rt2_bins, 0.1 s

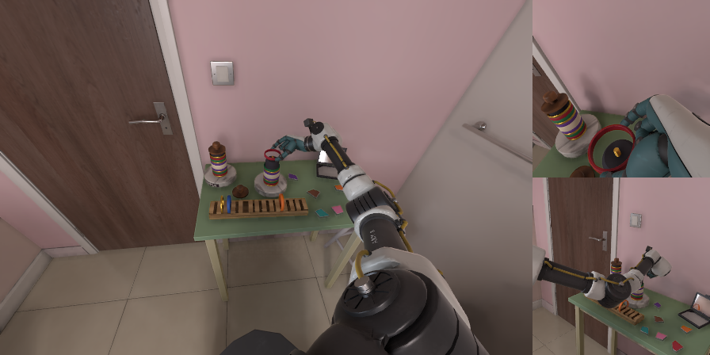R 569 -561 185, 39 69 -62, 87 -49 0, 43, tips 15 7 125, 15 85 126, 6 45 63, -10 42 56, -22 42 51. Head -41 38. Camera 90 -63 650, 55 -52 -66, -66 -75 4

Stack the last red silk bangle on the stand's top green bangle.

0 128 127 123 127 128 129 182 128 128 128 128 128 128 128 128 128 128 128 128 128 128 128 128 128
